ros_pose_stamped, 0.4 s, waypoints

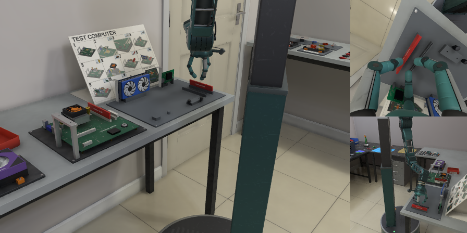R 163 -442 76, 0 -1 -100, 47 89 0, 29, tips 0 -23 152, 20 11 152, -20 11 152. Base. Camera -83 1042 579, 21 -88 -43, -97 -25 2
pose: {position: {x: 0.1630, y: -0.4424, z: 0.0760}, orientation: {x: 0.240, y: 0.971, z: -0.002, w: 0.003}}
gripper: {position: 0.0291}
thumb: {thumb_x: 0.0000, thumb_y: -0.0232, thumb_z: 0.1520}
index: {index_x: 0.0196, index_y: 0.0113, index_z: 0.1522}
middle: {middle_x: -0.0197, middle_y: 0.0114, middle_z: 0.1522}
base: {forward: 0.0000, left: 0.0000, turn_left: 0.000}

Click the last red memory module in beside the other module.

pose: {position: {x: 0.1596, y: -0.4453, z: 0.0740}, orientation: {x: 0.240, y: 0.971, z: -0.004, w: 0.003}}
gripper: {position: 0.0292}
thumb: {thumb_x: 0.0000, thumb_y: -0.0228, thumb_z: 0.1520}
index: {index_x: 0.0199, index_y: 0.0110, index_z: 0.1521}
middle: {middle_x: -0.0200, middle_y: 0.0111, middle_z: 0.1522}
